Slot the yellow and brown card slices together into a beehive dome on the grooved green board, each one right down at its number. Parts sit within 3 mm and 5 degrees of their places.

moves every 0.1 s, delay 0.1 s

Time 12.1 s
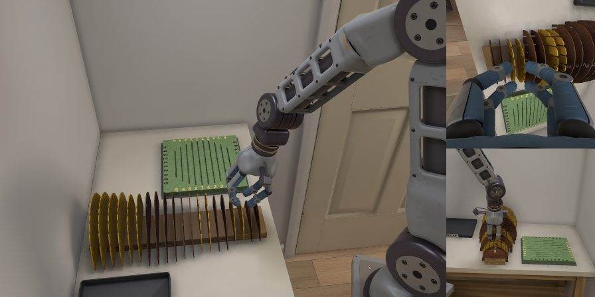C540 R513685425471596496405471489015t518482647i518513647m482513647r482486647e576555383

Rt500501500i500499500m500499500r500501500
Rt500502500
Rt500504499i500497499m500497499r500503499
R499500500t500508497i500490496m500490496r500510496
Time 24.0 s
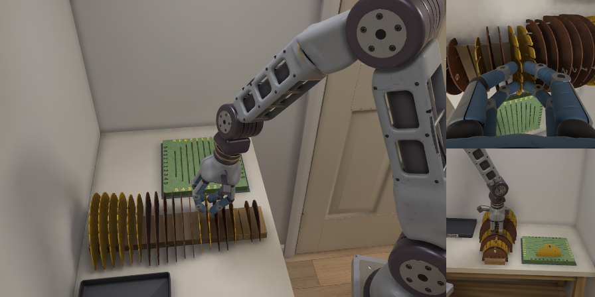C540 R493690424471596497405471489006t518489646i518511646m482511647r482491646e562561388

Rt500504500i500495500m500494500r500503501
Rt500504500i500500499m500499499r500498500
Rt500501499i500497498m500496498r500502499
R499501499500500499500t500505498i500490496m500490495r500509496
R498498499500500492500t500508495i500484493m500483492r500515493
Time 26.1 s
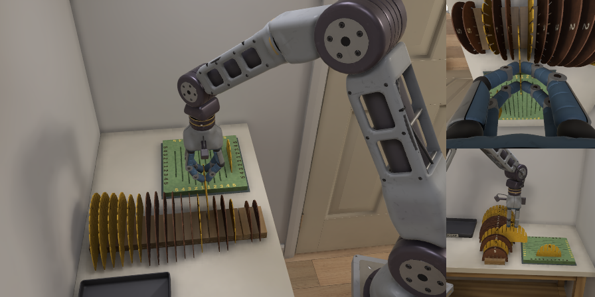C540 R490681445500600498401500488000t518493646i518506646m482506646r482493646e552567397

R502499553499500500500
R508500552498501500500
R514500551
R520502547499500500500
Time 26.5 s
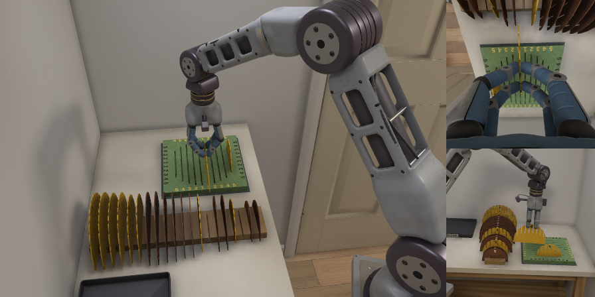C540 R490680467501600495401500489000t518493646i518506646m482506646r482493646e549575410

R524504541499500500500t500510495i500487494m500485493r500517492
R521508530
R515510520
R507507510
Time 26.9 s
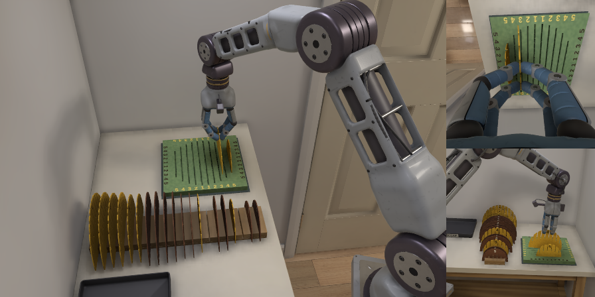C540 R499682485500600493401500489000t518493646i518506646m482506646r482494646e552581421

hold
hold
hold
hold
hold
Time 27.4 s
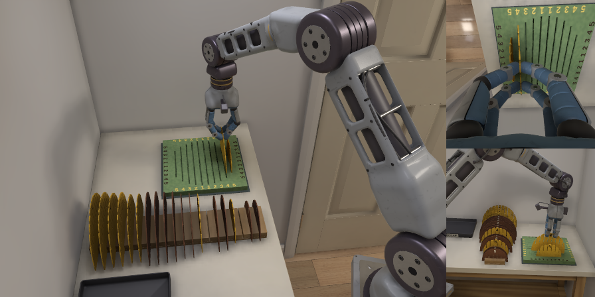C540 R501684488500600494401500489000t518493646i518506646m482506646r482494646e552582423

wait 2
R499502501
R499505501
R500508501
R500508501
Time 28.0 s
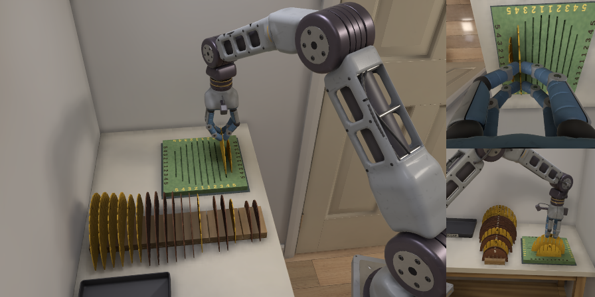C540 R501685488501600494401500489000t518493646i518506646m482506646r482494646e552583423

R500508503
R500506504
R501507501502500500500
R501508497505500500500
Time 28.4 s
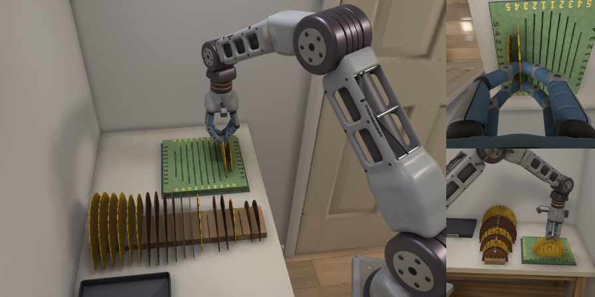C540 R501688489500600494401500489000t518493646i518506646m482506646r482494646e551584424

R502507495505500501500
R503505495504500501500
R502503497
R500502498
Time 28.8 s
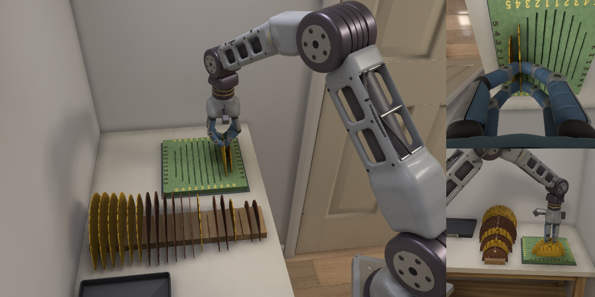C540 R502690487499600500401499489000t518493646i518506646m482506646r482494646e552582422

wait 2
Rt500508496i500490496m500489495r500513493
R500500500t500503499i500497499m500496499r500505498
Rt500499500i500501500m500501500r500499500
R500498499
R500488499t500499500r500499500
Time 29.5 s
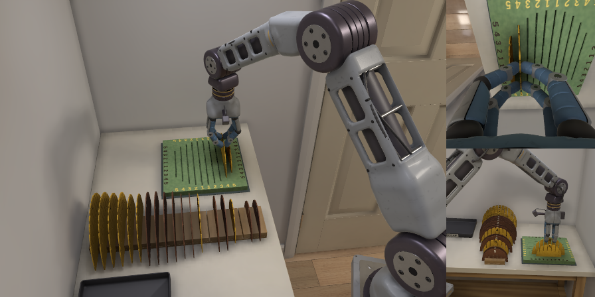C540 R502690487499600500401500489000t518492646i518507646m482507647r482493646e552581421

R498476497i500501500m500501500
R493468491501500500500t500499500
R486467483i500502500m500502500r500498500
R479472473m500502500
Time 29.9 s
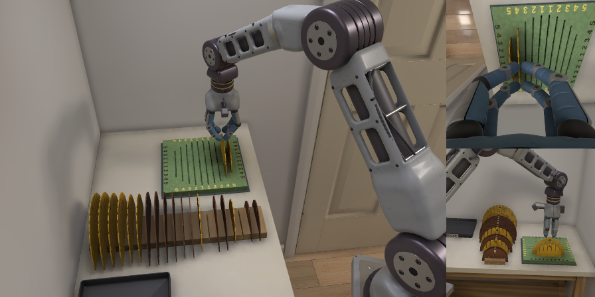C540 R501682485499600501401500489001t518491646i518508646m482508647r482492646e553578418

R474481466t500499500i500502500
R471490462
R470497460r500499500
R469501460499500500500
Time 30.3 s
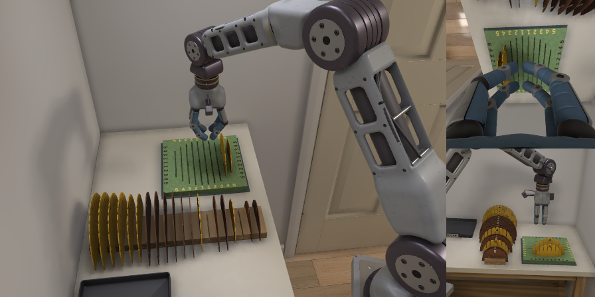C540 R490673472500600501401500489004t518490646i518510646m482510647r482490646e551573409

R469503460
R469505460
R469504459500499500500
R469504460
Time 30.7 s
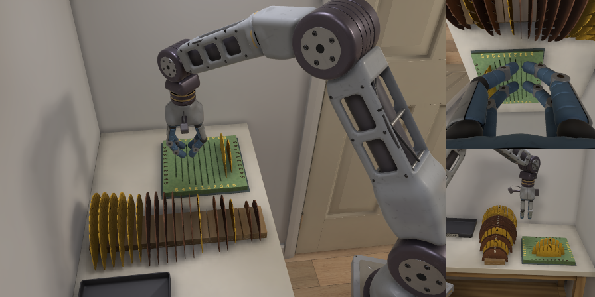C540 R477674454500600501401500489005t518490646i518510646m482510647r482489646e546573401

R469504460
R469505460499500500500
R469505460
R470506462
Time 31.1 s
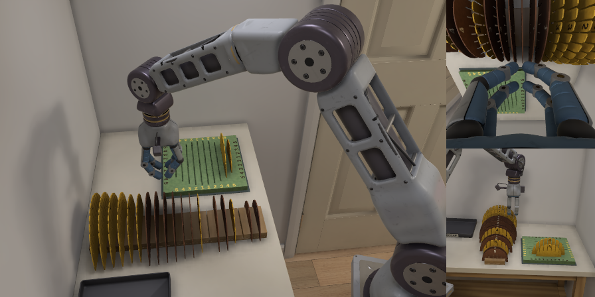C540 R464676436500600501401500488005t518490646i518510646m482510647r482489646e539574394

R473507464
R479508472
R486509481
R493506491
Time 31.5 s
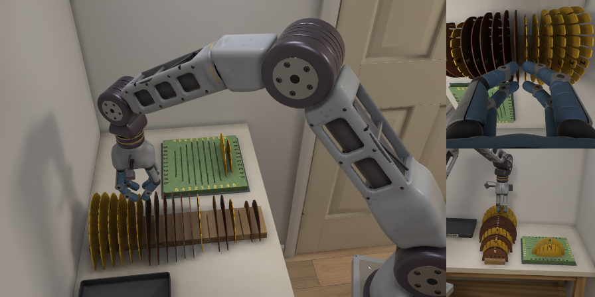C540 R452678421500600500401500488005t518490646i518511646m482510647r482489646e532577389

hold
R500500500
hold
R500501500
R500507500
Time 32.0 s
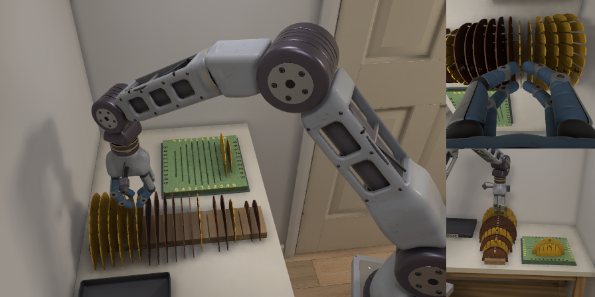C540 R450680419500600500401500488005t518490646i518510646m482510647r482489646e530578388

R500512499
R500513499
R500511500
R500507500
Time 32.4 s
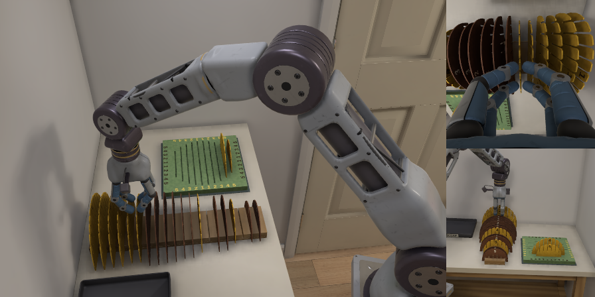C540 R450685419500600500401500488005t518490646i518511646m482510647r482489646e529580388

Rm500501500
Ri500502501
R500501500
Rt500501500i500501501m500500501r500501500
Rt500504501i500497501m500496501r500504501
hold
Rt500504500i500496500m500495500r500505500
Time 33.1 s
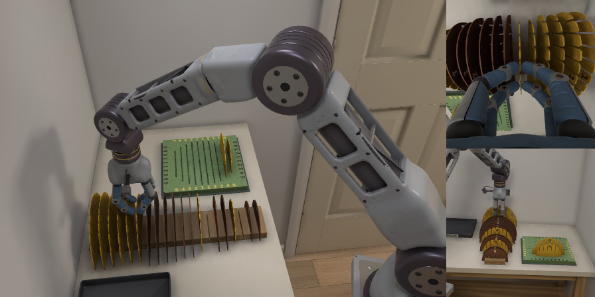C540 R450685419500600500401500488001t518492647i518508646m482508647r482491647e529580389

Ri500498499m500496498r500504498
Rt500507496i500491496m500490495r500509495
Rt500511494i500486492m500484491r500515492
Rt500511494i500484492m500483491r500516492
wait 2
